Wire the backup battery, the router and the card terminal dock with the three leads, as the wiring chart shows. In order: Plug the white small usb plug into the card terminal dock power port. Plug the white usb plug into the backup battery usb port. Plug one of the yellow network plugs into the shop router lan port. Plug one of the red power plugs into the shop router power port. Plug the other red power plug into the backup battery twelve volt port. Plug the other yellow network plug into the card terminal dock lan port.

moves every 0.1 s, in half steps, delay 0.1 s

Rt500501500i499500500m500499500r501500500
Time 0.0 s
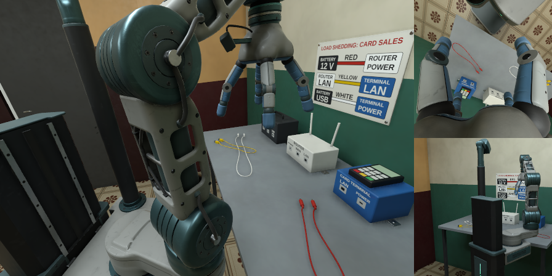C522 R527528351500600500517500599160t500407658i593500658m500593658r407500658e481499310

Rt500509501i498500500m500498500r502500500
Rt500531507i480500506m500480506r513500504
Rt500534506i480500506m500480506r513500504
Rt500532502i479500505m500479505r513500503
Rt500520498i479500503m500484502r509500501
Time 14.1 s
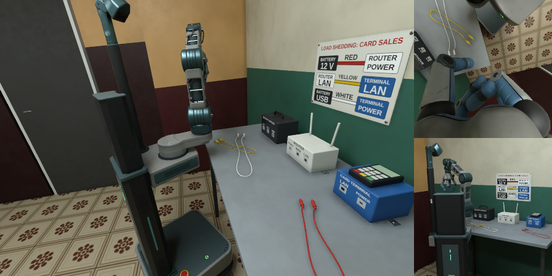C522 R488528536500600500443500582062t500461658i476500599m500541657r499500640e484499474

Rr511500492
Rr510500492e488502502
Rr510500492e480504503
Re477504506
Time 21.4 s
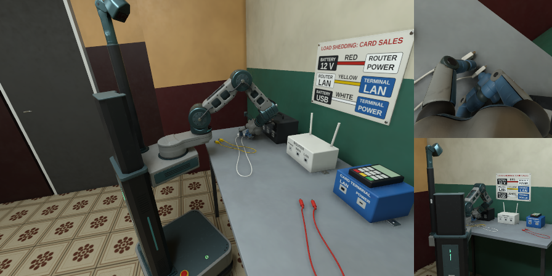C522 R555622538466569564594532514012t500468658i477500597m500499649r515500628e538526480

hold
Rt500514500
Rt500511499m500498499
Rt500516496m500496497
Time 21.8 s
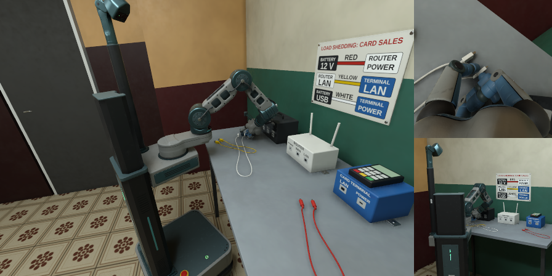C522 R555622538466569564594532514002t500479659i477500597m500500650r515500628e538526480

Rt500519494m500494496
Rt500521490m500491494
Rt500521487m500487491
Rt500517488m500486490
hold
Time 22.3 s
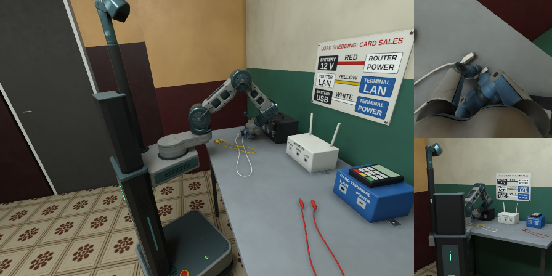C522 R555621538466569564593532514000t500483659i477500597m500502651r515500628e538526480

hold
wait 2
R500496500
R500490500
R494482499
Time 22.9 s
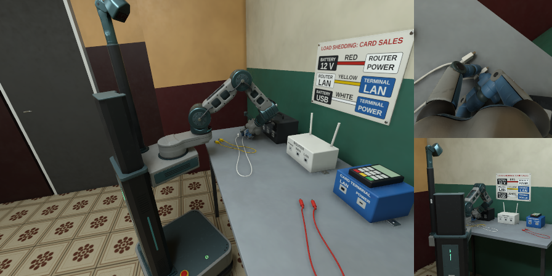C522 R555622538466569564594532514000t500482658i477500597m500501650r515500628e538526480

R488474498
R484470498
R482470499
R488482498
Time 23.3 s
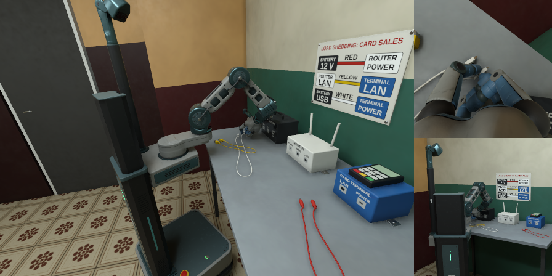C522 R553617537467570564594532514000t500482658i477500597m500501650r515500628e534522480

hold
R500500500
hold
hold
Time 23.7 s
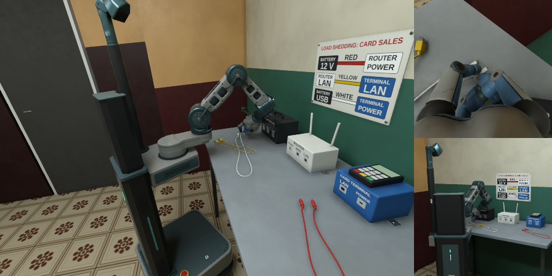C522 R552614537467569564594532514000t500482658i477500597m500501650r515500628e533520480

R499486494497502496500
R496468486493506493500
R492448475488510488500
R491440467484512484500
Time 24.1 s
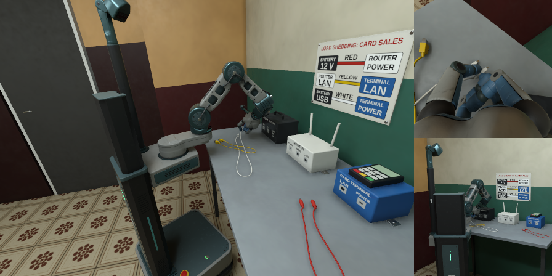C522 R551610535471573562595529510000t500482658i477500597m500501650r515500628e529516480

R495444450481514483500
R497456436481516483500
R500470421479516481500
R503482413479516481500
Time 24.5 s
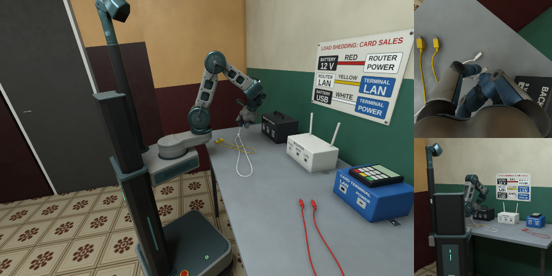C522 R551600524488583555599517496000t500482658i477500597m500501650r515500628e509504479

R505486408479516481500
R506488406479516481500
R504486406477516481500
R504488406477516481500
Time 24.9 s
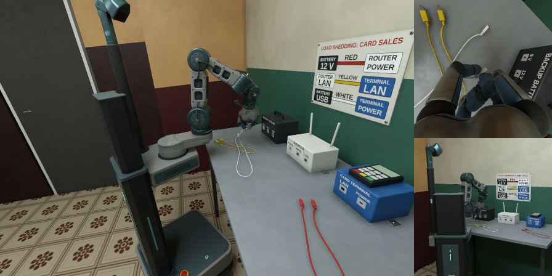C522 R552597504507590542599500483000t500482658i477500597m500501650r515500628e492499477

R506488406477516481500
R506490406479518481500
R511494407479518481500
R514498407479516481500
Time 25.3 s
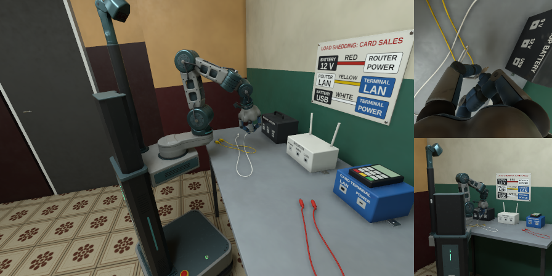C522 R554594484525593527594483472000t500482658i477500597m500501650r515500628e478499478

R516500407477516481500
R516500407479516481500e486504514
R517500409479516481500e502500526
R519502410479516481500e516496528
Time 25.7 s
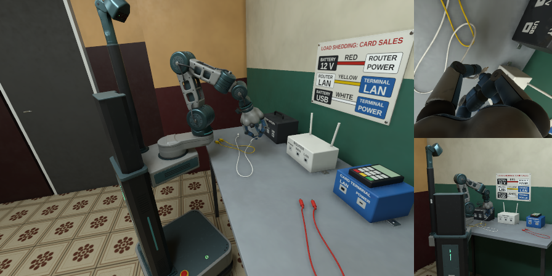C522 R558594464540591509587465465000t500482658i477500597m500501650r515500628e473500479

R519504410479518481500e523494519
R519504408479518479500e526494508
R518502406479516479500e530496498
R519502408479516481500e535496489
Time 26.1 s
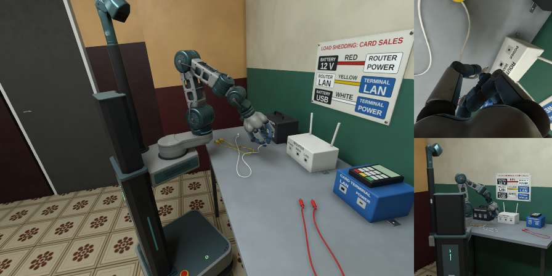C522 R562595444553585491577448462000t500482658i477500597m500501650r515500628e478499483

R519502408479516481500e540496482
R519502410479516479500e541500476
R519502410479516479500e542506468
R521504410481518481500e541512460
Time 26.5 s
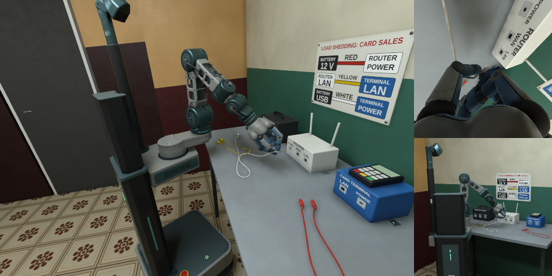C522 R566595424562574473564433463000t500482658i477500597m500501650r515500628e486499479

R521506412483516482500e537518452
R522508414484512484500e535520448
R520510416488510488500
R523512422490508489500
